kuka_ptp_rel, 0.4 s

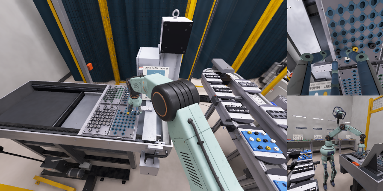R joints -26 46 70 -3 59 -15, 553 277 27, 0 0 -100, 73 69 0, 30, tips 0 -23 146, 20 12 146, -20 11 146. Torso joints 302. Base. Camera 55 212 626, 75 1 -66, 2 -100 0

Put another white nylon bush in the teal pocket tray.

PTP_REL {A1 5.55, A2 -9.23, A3 14.43, A4 0.65, A5 -5.46, A6 -3.55}
GRIP(30.2)
